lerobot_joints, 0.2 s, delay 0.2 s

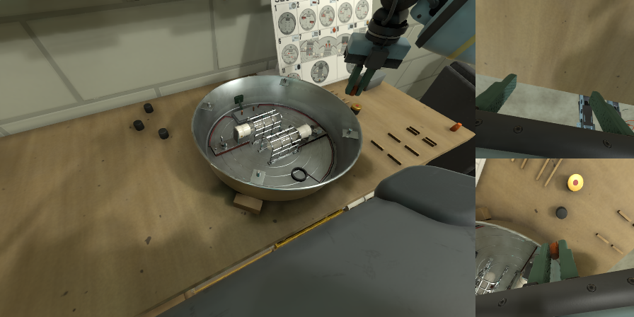R joints 124 76 -81 94 -88 103 -120, 474 -505 124, 1 -1 -100, -66 -75 0, 14. L joints 42 100 3 128 109 -96 38, 342 412 149, 0 -1 -100, 0 -100 1, 110. Torso joints 377. Base. Head -26 52. Camera 193 -33 412, 56 -27 -78, -43 -90 0
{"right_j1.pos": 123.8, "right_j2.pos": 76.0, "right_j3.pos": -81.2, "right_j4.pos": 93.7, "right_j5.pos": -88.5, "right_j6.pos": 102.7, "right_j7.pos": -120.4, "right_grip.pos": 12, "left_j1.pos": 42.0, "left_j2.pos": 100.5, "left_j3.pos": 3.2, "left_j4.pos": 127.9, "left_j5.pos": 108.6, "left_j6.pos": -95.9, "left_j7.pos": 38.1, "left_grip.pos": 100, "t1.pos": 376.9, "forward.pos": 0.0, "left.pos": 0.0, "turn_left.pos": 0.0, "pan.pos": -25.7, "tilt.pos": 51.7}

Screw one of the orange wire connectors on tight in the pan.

{"right_j1.pos": 122.9, "right_j2.pos": 60.3, "right_j3.pos": -82.9, "right_j4.pos": 88.0, "right_j5.pos": -88.5, "right_j6.pos": 99.8, "right_j7.pos": -129.7, "right_grip.pos": 0, "left_j1.pos": 42.1, "left_j2.pos": 100.4, "left_j3.pos": 3.1, "left_j4.pos": 127.9, "left_j5.pos": 108.6, "left_j6.pos": -95.9, "left_j7.pos": 38.1, "left_grip.pos": 100, "t1.pos": 376.8, "forward.pos": 0.0, "left.pos": 0.0, "turn_left.pos": 0.0, "pan.pos": -25.6, "tilt.pos": 51.7}
